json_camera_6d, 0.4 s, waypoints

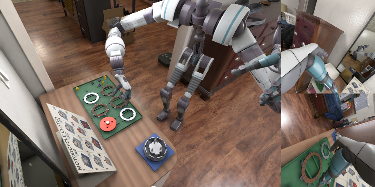R -142 40 1085, -39 88 28, 79 47 -39, 75, tips 21 -8 153, 21 122 155, 9 54 93. L 363 -33 524, -84 48 24, -18 -66 73, 119, tips 21 13 152, 30 -130 154, 6 -130 154. Base. Camera 899, 5 -68 -73
{"right": {"position": [-0.142, 0.040, 1.085], "rotation": [0.480, -0.071, 0.875, 0.787, 0.475, -0.393], "gripper": 0.075, "thumb": [0.021, -0.008, 0.153], "index": [0.021, 0.122, 0.155], "middle": [0.009, 0.054, 0.093]}, "left": {"position": [0.363, -0.033, 0.524], "rotation": [-0.506, -0.572, -0.645, -0.175, -0.664, 0.727], "gripper": 0.119, "thumb": [0.021, 0.013, 0.152], "index": [0.030, -0.130, 0.154], "middle": [0.006, -0.130, 0.154]}, "base": [0.000, 0.000, 0.000]}

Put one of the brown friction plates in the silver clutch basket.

{"right": {"position": [-0.160, 0.037, 1.116], "rotation": [0.485, -0.068, 0.872, 0.783, 0.478, -0.398], "gripper": 0.078, "thumb": [0.021, -0.009, 0.153], "index": [0.021, 0.125, 0.155], "middle": [0.009, 0.054, 0.093]}, "left": {"position": [0.363, -0.033, 0.524], "rotation": [-0.508, -0.570, -0.646, -0.177, -0.665, 0.726], "gripper": 0.119, "thumb": [0.021, 0.013, 0.152], "index": [0.030, -0.130, 0.154], "middle": [0.006, -0.130, 0.154]}, "base": [0.000, 0.000, 0.000]}
